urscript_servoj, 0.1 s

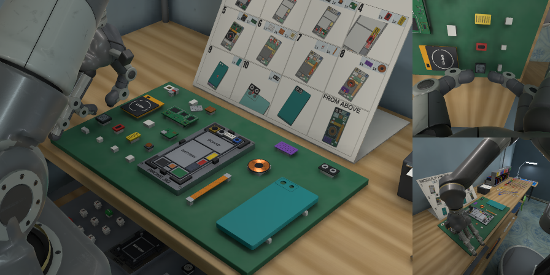R joints -19 49 42 95 -57 61 -125, 447 441 46, 0 0 -100, -100 -9 0, 23, tips 0 -25 158, 30 125 157, 0 22 160, -30 125 157. Torso joints 777. Base. Camera -72 -533 692, 52 65 -55, 77 -63 -2
servoj([-0.3329, 0.8637, 0.7328, 1.6529, -0.9890, 1.0635, -2.1764])
rq_move(216)
set_thumb([0.000, -0.025, 0.158])
set_index([0.030, 0.125, 0.157])
set_middle([0.000, 0.022, 0.160])
set_ring([-0.030, 0.125, 0.157])
set_torso([0.777])
set_base([0.000, 0.000, 0.0000])

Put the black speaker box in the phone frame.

servoj([-0.3332, 0.8674, 0.7312, 1.6537, -0.9902, 1.0581, -2.1734])
set_base([0.000, 0.000, -0.0001])
